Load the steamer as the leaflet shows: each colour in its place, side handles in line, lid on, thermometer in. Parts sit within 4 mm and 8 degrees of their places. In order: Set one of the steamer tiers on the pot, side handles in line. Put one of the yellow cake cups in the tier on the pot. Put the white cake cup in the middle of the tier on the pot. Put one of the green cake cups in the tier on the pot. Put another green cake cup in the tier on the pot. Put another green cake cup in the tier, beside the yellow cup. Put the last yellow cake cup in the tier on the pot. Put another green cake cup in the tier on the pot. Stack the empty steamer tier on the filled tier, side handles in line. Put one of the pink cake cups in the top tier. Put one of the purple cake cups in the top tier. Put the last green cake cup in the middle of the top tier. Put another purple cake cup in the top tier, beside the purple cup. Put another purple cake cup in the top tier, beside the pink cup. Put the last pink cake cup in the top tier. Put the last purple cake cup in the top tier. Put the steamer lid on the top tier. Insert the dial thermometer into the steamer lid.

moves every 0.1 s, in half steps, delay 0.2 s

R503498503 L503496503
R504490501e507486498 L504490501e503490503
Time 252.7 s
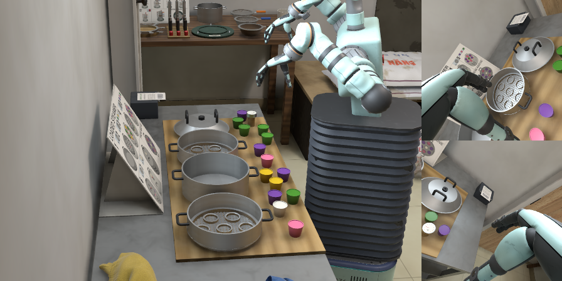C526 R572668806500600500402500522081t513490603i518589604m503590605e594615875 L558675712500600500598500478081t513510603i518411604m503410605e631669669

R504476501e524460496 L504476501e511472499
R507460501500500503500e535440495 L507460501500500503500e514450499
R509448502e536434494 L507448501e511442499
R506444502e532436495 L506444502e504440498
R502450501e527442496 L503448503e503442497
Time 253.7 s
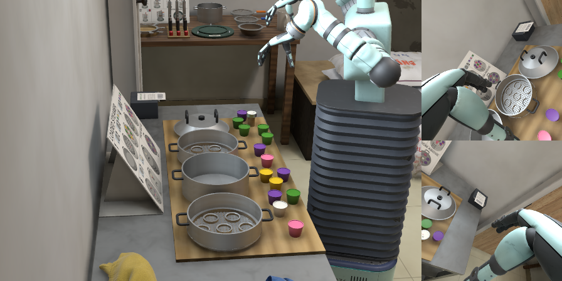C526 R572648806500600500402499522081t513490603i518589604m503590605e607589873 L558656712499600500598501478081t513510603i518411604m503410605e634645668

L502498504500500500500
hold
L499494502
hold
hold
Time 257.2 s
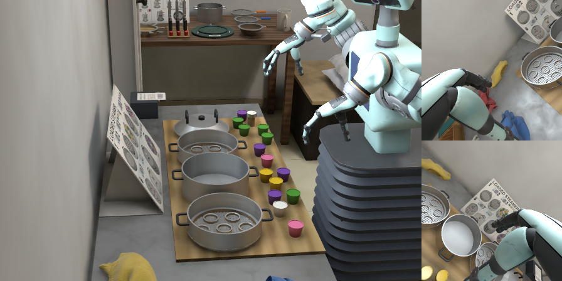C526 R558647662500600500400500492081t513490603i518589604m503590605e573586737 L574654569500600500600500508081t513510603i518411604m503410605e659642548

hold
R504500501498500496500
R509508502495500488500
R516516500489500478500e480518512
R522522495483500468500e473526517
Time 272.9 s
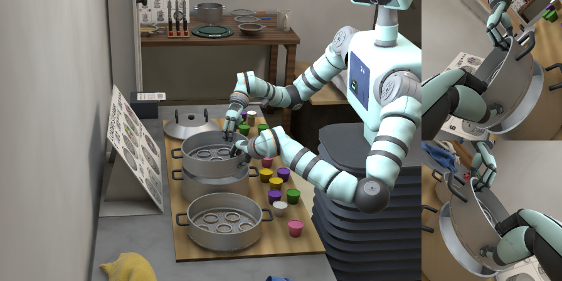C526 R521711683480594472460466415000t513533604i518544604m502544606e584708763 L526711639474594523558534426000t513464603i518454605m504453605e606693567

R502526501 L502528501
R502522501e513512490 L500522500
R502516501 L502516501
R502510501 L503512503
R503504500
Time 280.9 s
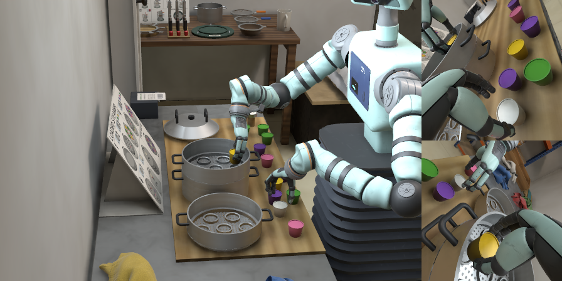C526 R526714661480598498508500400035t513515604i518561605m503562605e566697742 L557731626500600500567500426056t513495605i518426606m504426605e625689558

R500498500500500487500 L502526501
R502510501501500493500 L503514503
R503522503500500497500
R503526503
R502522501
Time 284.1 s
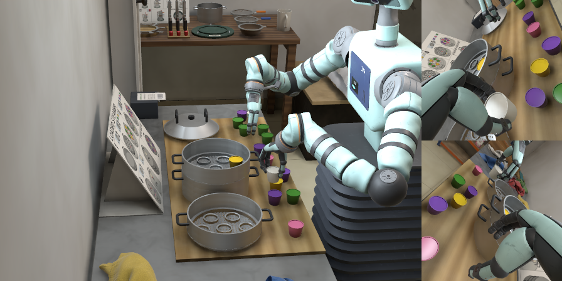C526 R543711705495600499482498402057t513504605i518573605m503574605e589701782 L548708633501600499567499426034t513487605i518440605m504441605e603678559

R536540595501512498500e601504550 L420474556
R537542593503514497500e602502540 L419488558
R536544592501516496500e602500530 L417504556
R534544588501516496500e597498520 L419518555
R528536573501518496500e578498510 L424534551
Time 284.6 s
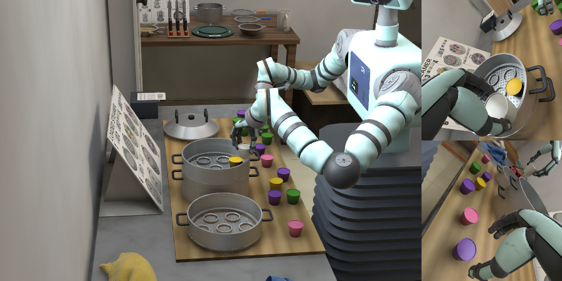C526 R553723731497600499470498405057t513504605i518573605m503574605e618702795 L526700648501600500567499426034t513487605i518441605m504441605e580678576

R521526551501518496500e556498502 L436548543
R512512526503512497500e528500500 L460550527
Re507500501 L484546510
R503498500 L498530499
L503508497
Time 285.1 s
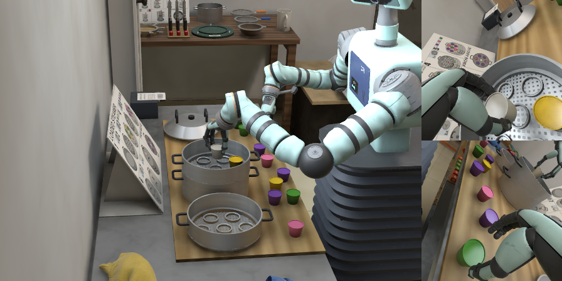C526 R558730745500600499457499410057t513504605i518573605m503574605e631702796 L510711660501600500567499426034t513487605i518441605m504441605e574683591

hold
hold
hold
hold
R501498496 L503498497
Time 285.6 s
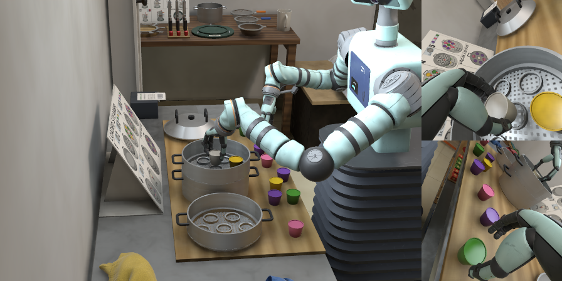C526 R558730745500600500457500410057t513504605i518573605m503574605e631701796 L509713660500600500567500426034t513487605i518441605m504441605e574684591

L504498495
hold
hold
hold
R504514498 L499510502
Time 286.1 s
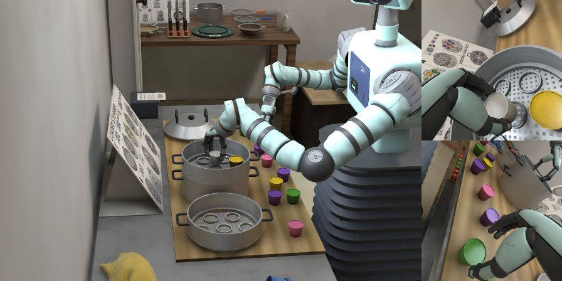C526 R558730745500600500457500409057t513504605i518573605m503574605e631702795 L510714659500600500567500426034t513487605i518441605m504441605e575684591

R505532497499500502500 L497522503
R504534498 L499524502
R501526498 L501520498
R501512498 L504512498
hold
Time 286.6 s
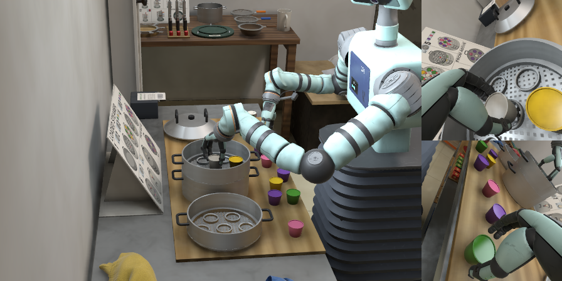C526 R559737745500600499458499409057t513504605i518573605m503574605e633704793 L509718660500600500567500426034t513487605i518441605m504441605e575686592

hold
R501498498t500502500i500497500m500497500 Lt501486498i500509498m500504499
R501500498503500500500t500504500i500495500m500495500 L501498498500498500500t500495500i500503500m500502500
R503500500t500504500i500495500m500495500 Lt500501500i500499500m500499500
Rt500504500i500495500m500495500 Lt500501500i500499500m500499500
Rt500504500i500495500m500495500 Lt500502500i500498500m500498500
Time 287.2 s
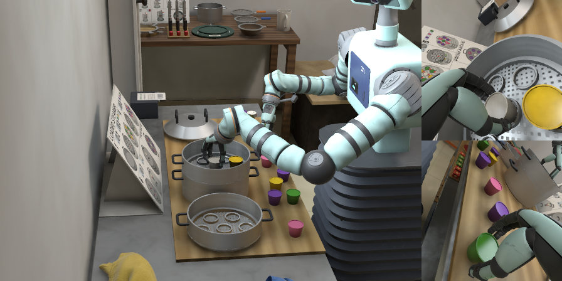C526 R559739745500600500457500409051t513507605i518570605m503571605e633705792 L509719660501600500568500427035t512488605i518440606m504441605e576687592

Rt500504500i500495500m500495500 Lt500502500i500498500m500497500
Rt500504500i500495500m500495500 Lt500505500i500493500m500493500
Rt500504500i500495500m500495500 L503492500t500508500i500488500m500488500
Rt500504500i500495500m500495500 L503474500500502500500t500505500
R501494498t500499500i499500500m500495500 L510452498500508500500t500502500m500493500
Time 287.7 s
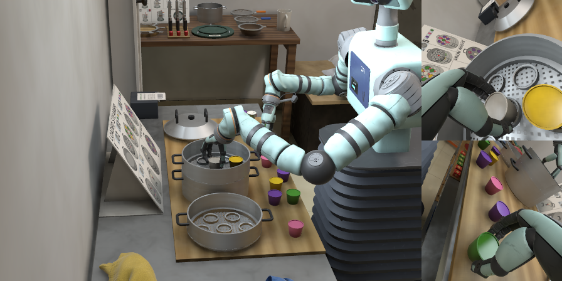C526 R559739745500600501457500409039t513512605i518563605m503563605e633705792 L509720660501600500568500427045t512492605i518435606m504435605e576687592

R501476496500504500500t500503500i500498500m500499500 L536438491500518500500
R499454489500508500500t500510499i500494499m500498499e484492510 L564434482500528500500
R490438465500512500500t501517497i500490498m500497498e461494507 L587452476500530500500
R478430438500514500500t501513498i500493499m500497499e433496502 L601474472500528500500t500499500
R473432423500514500500t501513498i499492498m500496499e414498494 L605490470501526498500
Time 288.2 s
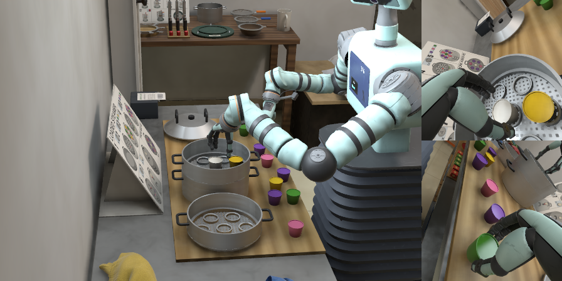C526 R558732743500600501454501411036t513513605i518561606m503561605e629704794 L518706658499600500556500417057t512496605i518426606m504426605e578681582

R471438416499514502500t501514498i499490498e403500482 L607502471500524497500
R469444412499512502500t501516497i499489497m501495498e395502470 L607516471500524497500
R468450409497510500500e391498459 L605526473500524497500
R468452409497510500500e393494448 L601536475500524497500
R468454409500510500500e396490438 L596548475500524497500
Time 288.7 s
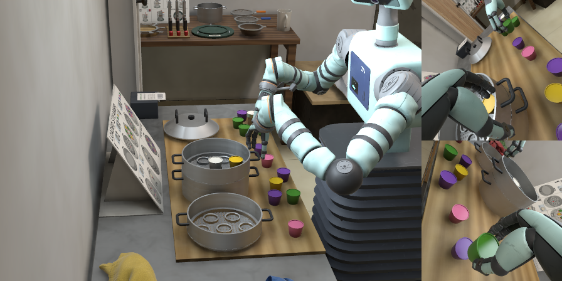C526 R550717724500600501444501417035t513514605i518561605m503561605e608703791 L544706650498600500537500407056t512495605i518426606m504426605e590682570

R468456406500510500500e404488428 L583564478500524497500
R467460405497510500500e411484422 L568576483500524497500
R467464405497510500500e421484417 L544572490500522497500
R467466405499508502500e430482412 L521558497500516500500
R464470405499510502500e443478409 L508532499500508500500
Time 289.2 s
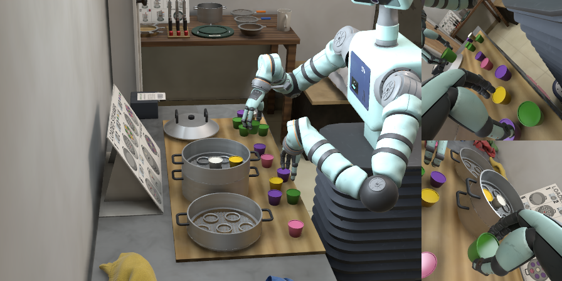C526 R539705696500600501435501424035t513514605i518561605m504561605e575699769 L568724643500600500514500401056t512495605i518426606m504426605e612691563

R465474404497510500500e453478407
R466480402497510500500e464478405
R466488402499512502500e472478405
R465496404499514502500
R467512405499514502500e484472422
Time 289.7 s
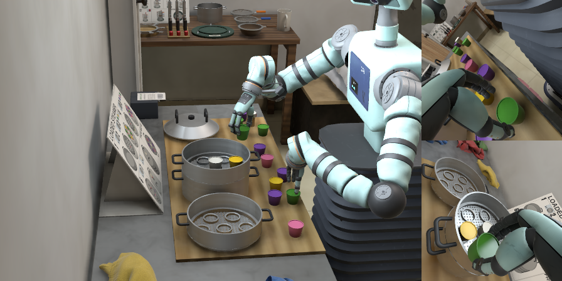C526 R528699669501600501428501430035t513514605i518561605m504561605e562691743 L569730643500600500508500400056t512495605i518426606m504426605e614693563

R471536416497514503500e481464448
R475556436497516503500e481464469
R485560467496514502500e490480490
R495550491e502502501
R502530501497502500500
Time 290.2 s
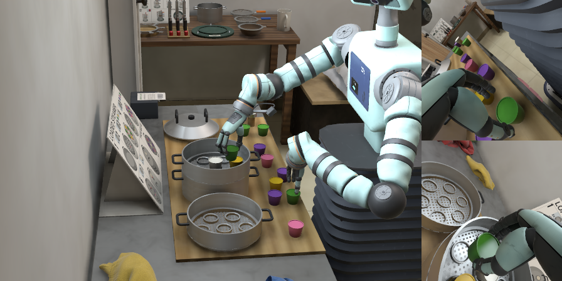C526 R520708646500600502419501441035t513514605i518561605m504561605e557683730 L569730643500600500508500400056t512495605i518426606m504426605e614693563

hold
hold
hold
hold
hold
R501496506 L502498504
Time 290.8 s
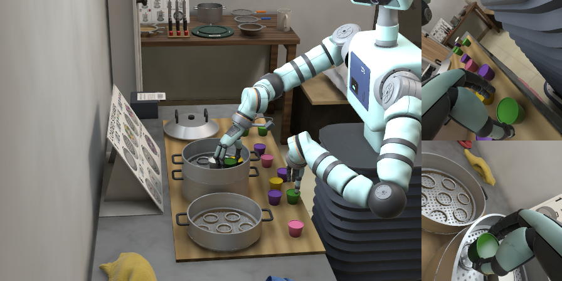C526 R519714646500600500418500443035t513514605i518561605m504561605e558684730 L569730643500600500508500400056t512495605i518426606m504426605e614693563

R502496507 L501496506
hold
hold
hold
R502508501 L503520503
R500520500 L505538504
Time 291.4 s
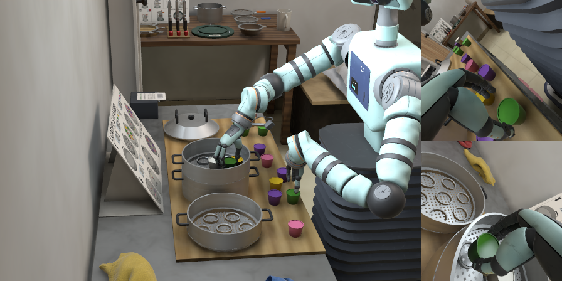C526 R519713646500600500418500443035t513514605i518561605m504561605e558684731 L569730643500600500508500400056t512495605i518426606m504426605e613693564

R500524500t502516497m500496499 L505536504
R502520501 L503526503e511518512
R503510503 L503512503e505512509
L502502501e501504506
R503498503 L502498501
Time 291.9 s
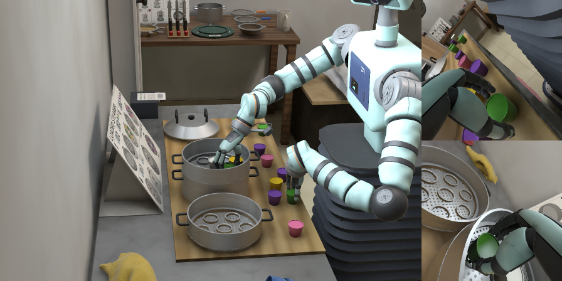C526 R519719646500600500418500443035t513514605i518561605m504561605e559687730 L570738644500600500508500400056t512495605i518426606m504426605e617698566

hold
hold
hold
Rt501508499i500495499m500498500 L500498503t500496500i500503500m500505500
R502496501500498500500t499500500i500499500m500499500 L500498503500498500500
Rt500499500i500501500m500501500 Li500503500m500505500
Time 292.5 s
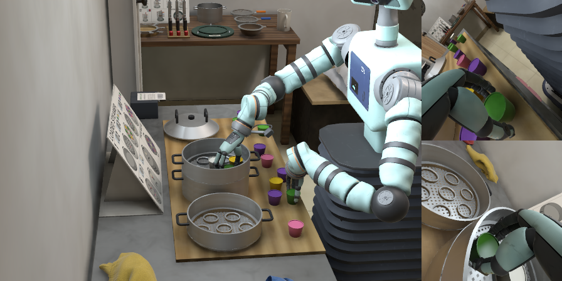C526 R519719646500600500418500443035t513514605i518561605m503561605e559687730 L570739644500600500508500400055t512495605i518427606m504427606e617698566

Rt500499500i500502500m500502500 L500496503498502499500t500496500i500503500m500505500
Rt500499500i500502500m500503500 Li500504500m500505500
Rt500498500i500503500m500503500 Lt500496500m500506500
Rt500492500i500509500m500509500 Lt500496500i500504500m500506500
R503492503i500510500m500510500 Lt500496500i500505500m500506500
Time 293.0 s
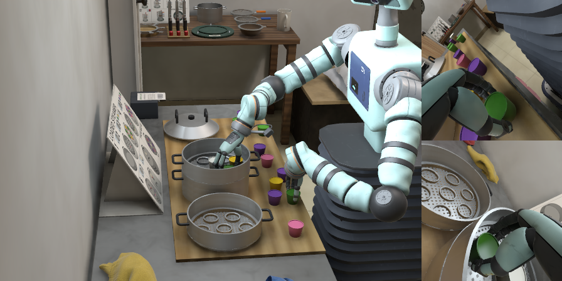C526 R519719646500600500418500442040t513511605i518564605m503564605e559686730 L569738644501600500508499400043t512489605i518432606m504436606e616698566

R503474503t500495500 Lt500496500i500506500m500503500
R502454507 Lt500501500i500506500m500500499
R508438528500498500500 Li500507499
R516430552 L502494501t500496499i500503499m500503499
R525444577500496500500 L503478503t501487498i500506498m500505499
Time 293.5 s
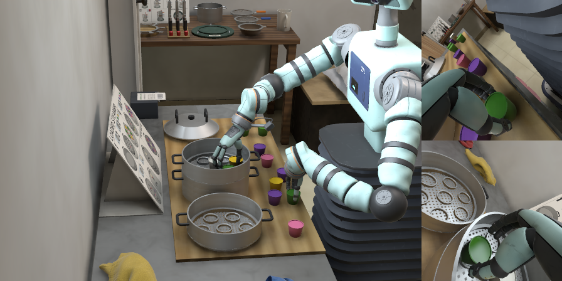C526 R520711648500600500419500442057t513505605i518574605m503574605e557684733 L569738644501600500508500400038t512489605i518439606m504438605e616698566

R529468594 L500456503500498500500t501484498m500505499
R531486601500498497500 L495430503500492500500t501488498
R533496602 L487412503500488500500t501488498i499507499
R533504602501498498500 L475408502500486500500t501486498i499508499m500505499e456458487
R531510601501496498500 L462410502500484500500t501485497i499510498m500506498e450460495
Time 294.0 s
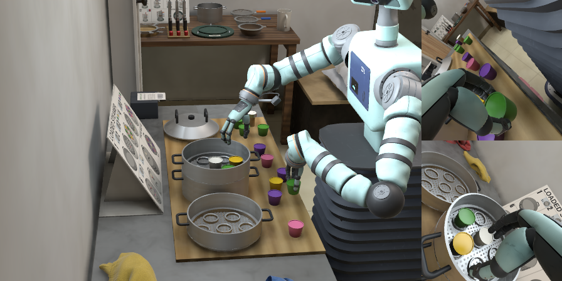C526 R528703672499600499420499440057t513505605i518574605m503574605e560685755 L568724644500600500513500401035t513487604i518439605m503439605e611691563

R531514601 L446418502500482500500t501483497i500511498m500507498
R531518601 L433428502500482500500
R533520602501498498500 L421442502500482500500
R532522599 L413454501500480500500
R532524599501498498500 L409468500502480501500
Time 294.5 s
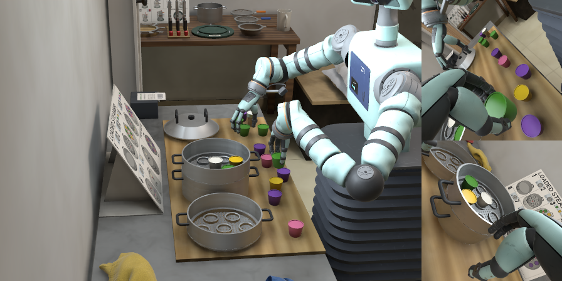C526 R536707699499600499422499438057t513505605i518574605m503574605e574686782 L551704644501600499529499404034t513486604i518439605m503440605e595679564

R532526599501498498500 L406480501500482503500e452496536
R532526596501498498500 L405492502499482502500e453502542
R531528595 L403500501499480502500e456502544
R531530595501498498500 L405510499500478503500
R531530595e596454550 L408522499500478503500
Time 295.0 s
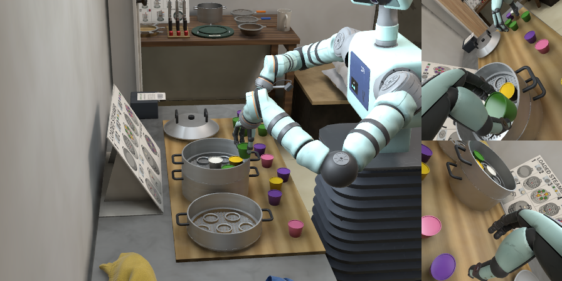C526 R544714723500600499423500437057t513505605i518574605m503574605e594682801 L528700645501600500544499410034t513486604i518439605m503440605e584676571

R531530595500498500500e592450539 L413536498497474503500
R532532594e584446530 L424546497497472503500
R530534589503498500500e570448522 L454548499499478504500
R530534587503496500500e561454514 L483544499499486504500
R524530569e543470507 L497526497500492503500
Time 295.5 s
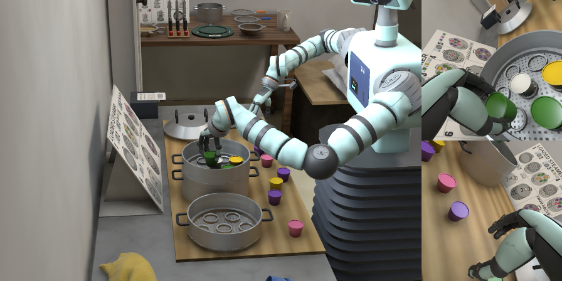C526 R553724752500600499424500435057t513505605i518574605m503574605e624665815 L504710646501600500564499423034t513486604i518439605m503440605e575680585

R517524548500498500500
R508512525
hold
R503498500503500500500
R504496498
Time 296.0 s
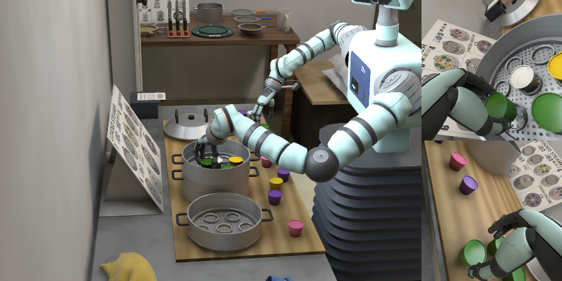C526 R556730764500600499425499433057t513505605i518574605m503574605e631661815 L503713646500600500567500426034t513486604i518439605m503440605e576682586

L504498498t500483497i499510498
R501500498
R501518498500498500500 L503506497
R501534498 L501518493
R500534500 L501522496
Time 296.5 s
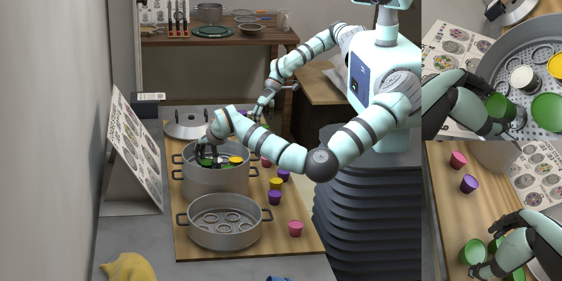C526 R557732763500600500426500433057t513505605i518574605m503574605e631662815 L503714645500600500567500426034t512486604i518439605m503440605e576682586

R501526498 L501520498
R501512498 L504512498
R501502498
L503496497
L501496498
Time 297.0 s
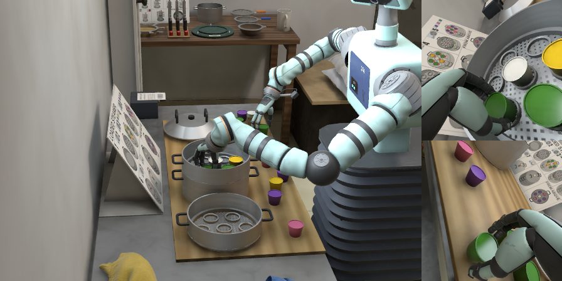C526 R556738764500600500426500433057t513505605i518574605m503574605e631668814 L503719645500600500567500426034t512486604i518439605m503440605e577684586

hold
hold
R503496497 L503496497
R504496495
L503496497
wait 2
